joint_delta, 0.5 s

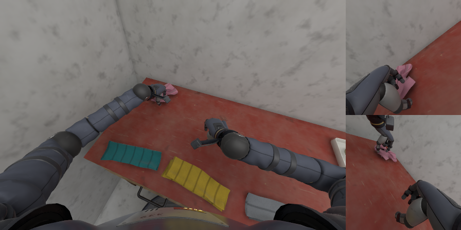R joints 27 49 -62 138 4 -85 70, 407 -150 905, 14 0 -99, 99 6 14, 22, tips 15 21 124, 16 72 125, 6 44 74, -10 40 66, -22 39 59. L joints 45 24 -57 84 26 -53 32, 640 60 872, 16 -7 -99, -91 37 -17, 27, tips 15 -18 125, 15 -76 125, 7 -44 74, -10 -40 66, -21 -39 60. Torso joints 744. Base. Head 0 54. Camera 123 0 1446, 58 0 -81, 0 -100 0

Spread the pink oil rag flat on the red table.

R500500500500500500500501t500500500i500500500m500500500r500500500l501500500 L520436507418462458548478t501484498i501518498m500500499r500500499l500500499 B500500500 E499500
